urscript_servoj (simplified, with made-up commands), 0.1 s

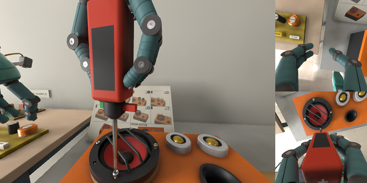R joints 112 31 -65 105 -72 96 21, 318 51 295, -1 0 -100, -19 -98 0, 35, tips 0 -26 145, 12 27 147, -12 27 146. L joints 67 95 -52 133 -97 79 -27, 389 326 200, 29 6 -95, 8 -100 -4, 40, tips 0 29 146, 12 -28 147, -12 -28 147. Torso joints 478. Base. Camera 200 9 292, 98 9 -15, 10 -100 0
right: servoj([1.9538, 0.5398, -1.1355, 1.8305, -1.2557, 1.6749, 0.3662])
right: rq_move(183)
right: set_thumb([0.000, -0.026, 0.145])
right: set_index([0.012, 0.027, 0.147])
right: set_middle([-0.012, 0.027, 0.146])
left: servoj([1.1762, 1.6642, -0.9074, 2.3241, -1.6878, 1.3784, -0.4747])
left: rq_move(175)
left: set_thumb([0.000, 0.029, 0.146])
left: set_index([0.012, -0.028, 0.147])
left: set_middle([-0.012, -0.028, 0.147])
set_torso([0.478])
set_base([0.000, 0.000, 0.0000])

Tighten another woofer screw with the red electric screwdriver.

right: servoj([1.9524, 0.5362, -1.1371, 1.8281, -1.2572, 1.6737, 0.3661])
right: rq_move(214)
right: set_thumb([0.000, 0.007, 0.130])
right: set_index([0.012, 0.000, 0.137])
right: set_middle([-0.012, 0.000, 0.137])
left: servoj([1.1750, 1.6632, -0.9085, 2.3236, -1.6886, 1.3780, -0.4747])
left: rq_move(174)
left: set_thumb([0.000, 0.028, 0.146])
set_base([0.000, 0.000, -0.0001])
